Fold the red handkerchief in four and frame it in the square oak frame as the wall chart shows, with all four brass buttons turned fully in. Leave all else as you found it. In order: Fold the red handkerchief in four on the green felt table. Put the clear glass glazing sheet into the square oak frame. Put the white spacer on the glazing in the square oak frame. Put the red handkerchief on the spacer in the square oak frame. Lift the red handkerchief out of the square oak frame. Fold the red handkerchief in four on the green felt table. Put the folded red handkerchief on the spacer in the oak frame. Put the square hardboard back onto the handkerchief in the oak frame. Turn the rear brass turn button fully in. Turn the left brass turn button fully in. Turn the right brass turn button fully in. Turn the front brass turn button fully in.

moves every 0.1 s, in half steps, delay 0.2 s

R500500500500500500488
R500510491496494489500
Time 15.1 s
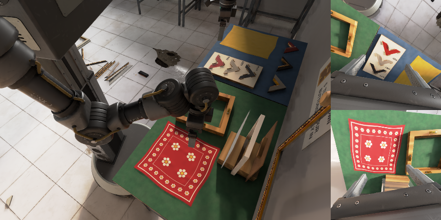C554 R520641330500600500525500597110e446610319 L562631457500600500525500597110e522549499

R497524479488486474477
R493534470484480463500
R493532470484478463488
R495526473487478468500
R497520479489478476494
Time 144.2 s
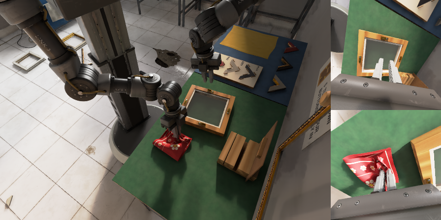C554 R506680345512595472566513574009e426611362 L541650396522597490588476460016e581554409

R503500505504500498500
R516498521513500491500
R527492533521500484500
R527480533520500482500
R519464522515502485504
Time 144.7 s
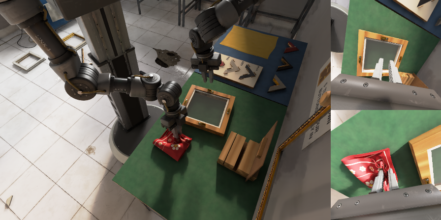C554 R508680348516596478566506575014e425612367 L541650396522597490588476460016e581554409

R504444503507506492500
R486430483503512496508
R469426460499524498500
R455428447499532498504
R449430439499536498500
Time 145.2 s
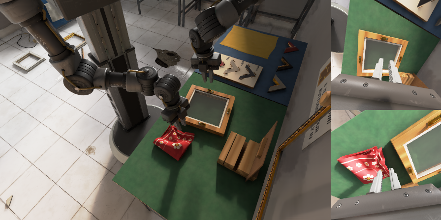C554 R509667349524596485571494570022e420612365 L542650396522597490588476460016e581554409

R453440443500534500500
R472464465500522500500
R489488488
hold
hold
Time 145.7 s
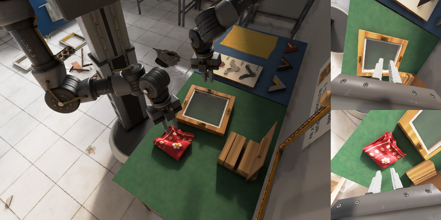C554 R499653338521595479586493551026e415610348 L541650395522597490588476460016e581554409

hold
B499500504
B497500514
B494500529
R502498504 L500500504 B491500543
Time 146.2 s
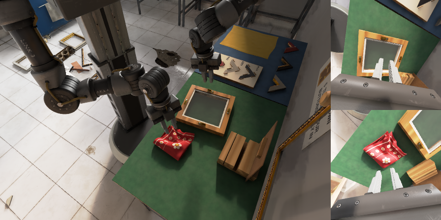C554 R500654338521596479585493551026e416610348 L541650396522597490589476461016e580554411

B488499555
B486499565
R501500502 L499498503 B484499571
B483499576
B482499580
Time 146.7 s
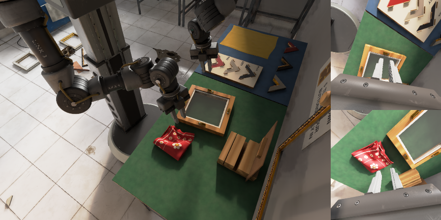C554 R510653352524596482576493564026e425610348 L542650416523597494594476475016e578554435

L499500503 B483499579
B483499577
B485499570
B486499562
L500500496 B488499553
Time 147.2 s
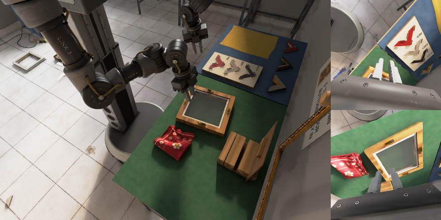C554 R523653382528596490554493584026e444610354 L533650453524597501597476504016e561554486

B490500542
R499500498 B494500528
L501500497 B497500514
R500500496 L503500496
hold
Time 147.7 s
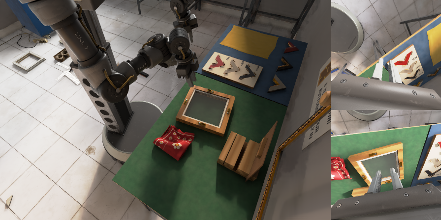C554 R525653398529595494540493591026e451610357 L525650470524597504595475519016e549554504

hold
hold
hold
R484506463499504503504
R469514421500508504508
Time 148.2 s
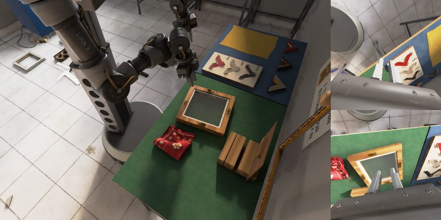C554 R525653398529596495540493591026e451610357 L525650470524597505595476519016e549554503

R458518398500510504500
R457518400500510504506
R458518402498510505500
R461518403498510505504
R462518405498510505500
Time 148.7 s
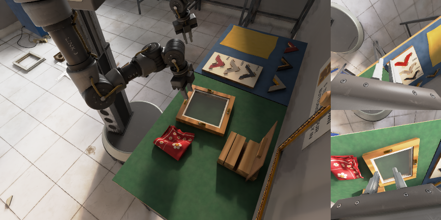C554 R517657378525597493546494589037e434612352 L525650469524597505595476519016e549554503

R462518405498510505504
R463516402498510505500
R462516400498510505503
R461518403500510504500
R462518405498510505504
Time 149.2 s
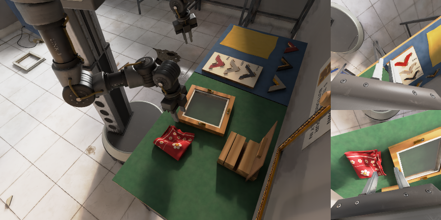C554 R507661353520598491554497584048e421613360 L525650470524597505595476519016e549554503

R461518403498510505500
R463516406498510505500
R475512441
hold
hold
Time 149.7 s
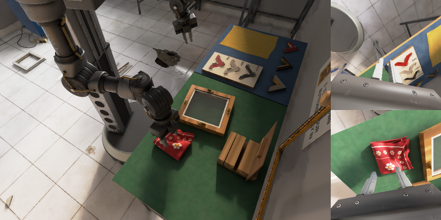C554 R498665331515598490560499580052e422614370 L525650470524597505595476519016e549554503

hold
R500500500
hold
hold
hold
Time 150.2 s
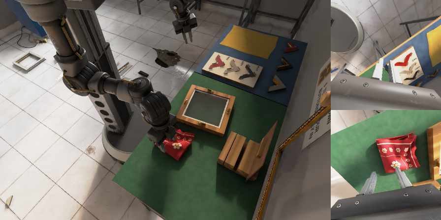C554 R496666328514598489561500579052e422614370 L525650470524597505595476519016e549554503

hold
R503498501
hold
R503500501
hold
hold
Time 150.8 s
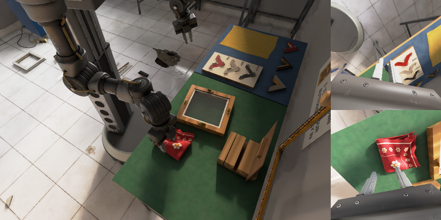C554 R497666328514598489561500579052e422614369 L525650470524597505595476519016e549554503

hold
R507528496514498508506
R514556492527496517500
R517564498529496516500
R511552499517498511500
R503540501
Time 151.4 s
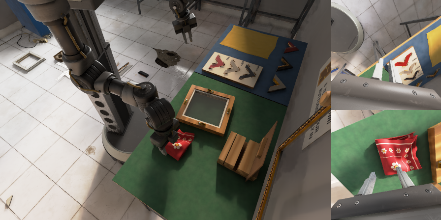C554 R498671328509600498560496580058e431614372 L525649470524597505595475519016e549554503

R498532501
R496530502
R500530500500500500490
R504520503502500499500
R508508507503500496481
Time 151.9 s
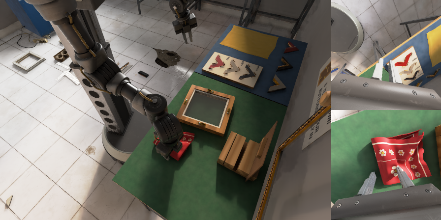C554 R499683328504600506559493580058e442613374 L525650470524597505595475519016e549554503

R508504511
R508502511504500495490
R509502513507498496500
R509502513507500496490
R511504512508500493500
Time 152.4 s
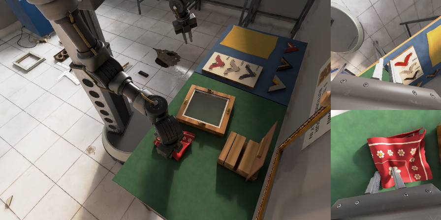C554 R500684329506599508559490580030e444612376 L525650470524597505595475519016e549554503

R510502510510500493500
hold
Re500500504
R504504503e489502501
Re487502498
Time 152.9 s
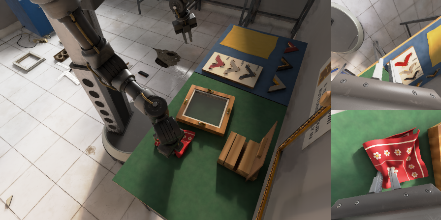C554 R502684331510599514559483579020e446612378 L525650470524597505595475519016e549554503

R503504501501500497490
R504504503506500494500e504500503
R507504508511500492492
R508504511511500492495
R509506513506500494495
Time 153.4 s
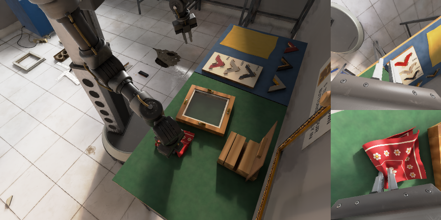C554 R502684331511598515559481579009e445612378 L525650470524597505595476519016e549554503

R508506511
R507504510
hold
hold
hold
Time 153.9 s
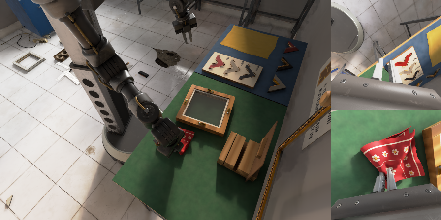C554 R503684333514597519558477578007e447612380 L525650470524597505595475519016e549554503

R504482503489500497500
R506462506477500496500
R507448510472502495500
R509444513475502491500
R511442517478502489500
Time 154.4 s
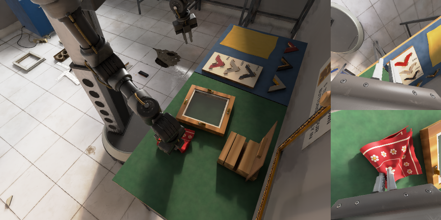C554 R505679334516598509558484580007e438613382 L525650470524597505595476519016e549554503

R514448517481500490500
R509468513489500492500
hold
R501498502
hold
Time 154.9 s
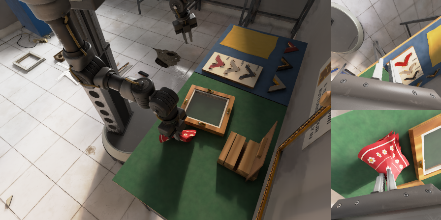C554 R507668338523597493558492581007e426614379 L525650469524597505595476519016e549554503

hold
hold
hold
R497500499
hold
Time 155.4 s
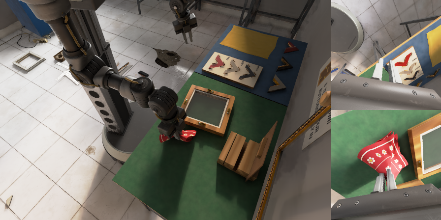C554 R507668338523597494558491581007e426614379 L525650470524597505595476519016e549554503

hold
hold
R506472506498500496500
R511446512494500494500
R518430520493498492500
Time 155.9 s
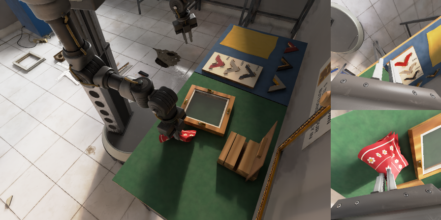C554 R507666338524597493558491581007e426614378 L525650470524597505595476519016e549554503

R524432523493496492500
R537438530496494493500e506500456
R548448533494492494500e521500455
R555456538495490496500e534498459
R557464542495490496500e542496456
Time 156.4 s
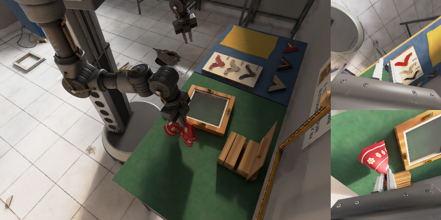C554 R515650345530595489554493584007e423614365 L525650470524597505595476519016e549554503

R557474551496490497500e550494459
R554484557495492498500
R551492564494492501500
R550502566495494503500
R547506570496496505500
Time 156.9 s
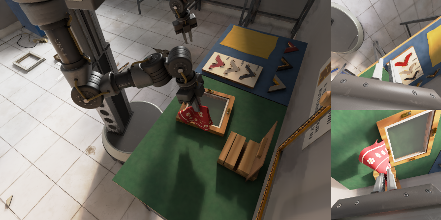C554 R528644358533593486548497588007e436612352 L525650470524597505595476519016e549554503

R544508567496496505500
R544508567493496504500
R544508567493496504500
R543508566495496503500
R540506565496496505500
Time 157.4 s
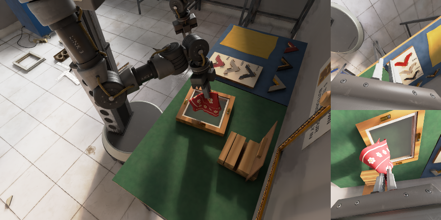C554 R540646375530594481545504589007e455608351 L525650470524597505595476519016e549554503

R527504542
hold
hold
hold
hold
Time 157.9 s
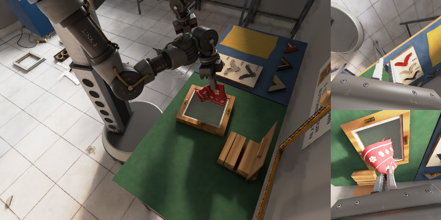C554 R546647384528594479544507590007e463606356 L525650470524597505595476519016e549554503

hold
hold
hold
hold
hold
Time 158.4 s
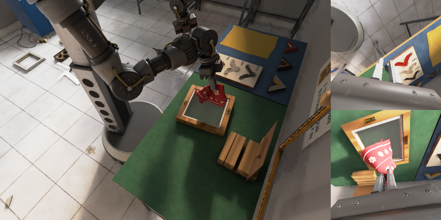C554 R545647383528594479544507590007e463606356 L525650470524597505595476519016e549554503

hold
hold
hold
hold
hold
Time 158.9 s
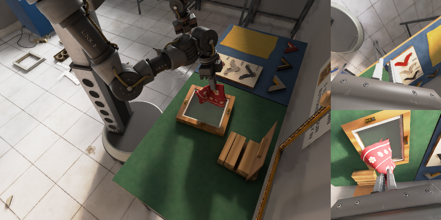C554 R545647383528594479544507590007e463606356 L525650470524597505595476519016e549554503

hold
hold
hold
hold
hold
R498502505
